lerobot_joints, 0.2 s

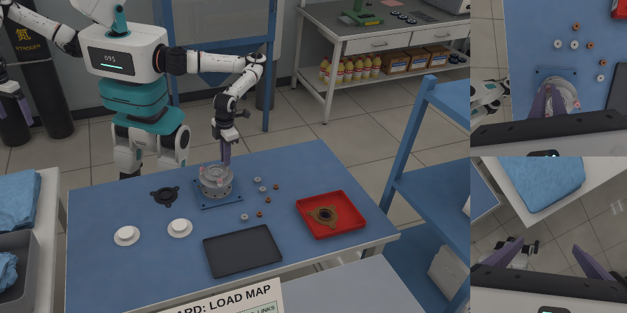R joints -26 130 23 115 -61 68 -144, 395 -321 226, 0 0 -100, 0 -100 0, 128. L joints 99 116 -101 122 85 -89 -34, 233 514 126, 0 0 -100, 65 76 0, 14. Torso joints 388. Base. Camera 1271 948 1068, -72 -27 -63, -35 94 0
{"right_j1.pos": -26.5, "right_j2.pos": 129.6, "right_j3.pos": 23.0, "right_j4.pos": 115.0, "right_j5.pos": -60.5, "right_j6.pos": 68.3, "right_j7.pos": -143.6, "right_grip.pos": 100, "left_j1.pos": 98.8, "left_j2.pos": 116.3, "left_j3.pos": -101.2, "left_j4.pos": 122.3, "left_j5.pos": 84.9, "left_j6.pos": -89.2, "left_j7.pos": -34.3, "left_grip.pos": 11, "t1.pos": 388.0, "forward.pos": 0.0, "left.pos": 0.0, "turn_left.pos": 0.0}

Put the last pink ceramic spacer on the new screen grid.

{"right_j1.pos": -26.5, "right_j2.pos": 129.6, "right_j3.pos": 23.0, "right_j4.pos": 115.0, "right_j5.pos": -60.5, "right_j6.pos": 68.4, "right_j7.pos": -143.6, "right_grip.pos": 100, "left_j1.pos": 98.2, "left_j2.pos": 116.2, "left_j3.pos": -102.6, "left_j4.pos": 122.1, "left_j5.pos": 84.1, "left_j6.pos": -87.4, "left_j7.pos": -34.2, "left_grip.pos": 0, "t1.pos": 388.0, "forward.pos": 0.0, "left.pos": 0.0, "turn_left.pos": 0.0}
